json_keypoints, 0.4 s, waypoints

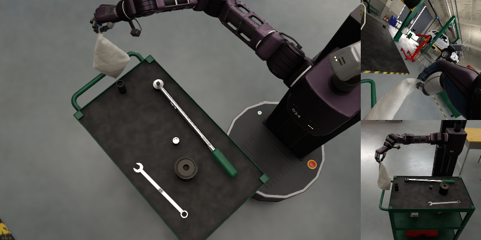R 417 -652 257, 31 -22 -93, 64 -67 37, 0, tips 12 39 102, 17 50 106, 3 47 104, -10 43 102, -23 45 92. Camera 643 3 1303, -20 -23 -95, -75 66 -1
{"arm": {"points": [380.8, -625.5, 368.3, 411.0, -644.8, 253.4, 423.8, -658.3, 260.8], "thumb": [12.2, 38.8, 102.1], "index": [17.2, 50.1, 105.7], "middle": [3.2, 47.1, 104.2], "ring": [-10.4, 43.2, 102.2], "little": [-22.7, 45.1, 91.8]}}

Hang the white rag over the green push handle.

{"arm": {"points": [385.5, -605.3, 236.0, 410.7, -628.5, 120.5, 422.1, -643.3, 127.7], "thumb": [15.3, 54.9, 94.2], "index": [16.6, 35.2, 99.8], "middle": [3.5, 43.0, 102.3], "ring": [-10.4, 43.6, 102.2], "little": [-22.6, 45.1, 91.8]}}
